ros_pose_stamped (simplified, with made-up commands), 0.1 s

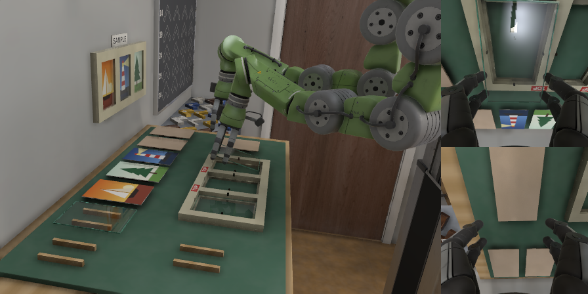R 522 -370 96, 7 0 -100, 0 100 0, 106, tips 18 -61 147, 18 61 147, -18 61 147, -18 -61 147. L 483 -159 71, 21 1 -98, 0 100 1, 95, tips 18 57 147, 18 -55 147, -18 -55 146, -18 56 146. Base. Camera 352 924 489, 12 -93 -35, -99 -15 7
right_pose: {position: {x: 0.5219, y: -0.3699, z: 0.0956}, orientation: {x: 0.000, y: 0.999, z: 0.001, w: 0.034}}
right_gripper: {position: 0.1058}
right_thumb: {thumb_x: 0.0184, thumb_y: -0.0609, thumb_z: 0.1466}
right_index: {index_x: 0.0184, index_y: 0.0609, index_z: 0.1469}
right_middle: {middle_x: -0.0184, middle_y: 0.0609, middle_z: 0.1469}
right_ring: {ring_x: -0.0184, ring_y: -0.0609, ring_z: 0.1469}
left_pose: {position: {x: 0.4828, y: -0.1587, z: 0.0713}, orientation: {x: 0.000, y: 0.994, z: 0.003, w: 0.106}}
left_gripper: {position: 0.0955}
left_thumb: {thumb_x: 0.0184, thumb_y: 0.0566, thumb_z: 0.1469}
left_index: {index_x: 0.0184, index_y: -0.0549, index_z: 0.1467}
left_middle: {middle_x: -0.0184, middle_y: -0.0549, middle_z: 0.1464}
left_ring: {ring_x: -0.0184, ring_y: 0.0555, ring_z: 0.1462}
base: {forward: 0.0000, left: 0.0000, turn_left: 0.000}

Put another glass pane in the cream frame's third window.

right_gripper: {position: 0.1063}
right_thumb: {thumb_x: 0.0184, thumb_y: -0.0606, thumb_z: 0.1466}
right_index: {index_x: 0.0184, index_y: 0.0613, index_z: 0.1469}
right_middle: {middle_x: -0.0184, middle_y: 0.0613, middle_z: 0.1469}
right_ring: {ring_x: -0.0184, ring_y: -0.0612, ring_z: 0.1469}
left_pose: {position: {x: 0.4788, y: -0.1599, z: 0.0685}, orientation: {x: 0.000, y: 0.993, z: 0.003, w: 0.115}}
left_gripper: {position: 0.0807}
left_thumb: {thumb_x: 0.0184, thumb_y: 0.0533, thumb_z: 0.1473}
left_index: {index_x: 0.0184, index_y: -0.0487, index_z: 0.1473}
left_middle: {middle_x: -0.0184, middle_y: -0.0476, middle_z: 0.1471}
left_ring: {ring_x: -0.0184, ring_y: 0.0471, ring_z: 0.1469}
base: {forward: 0.0001, left: -0.0001, turn_left: 0.000}
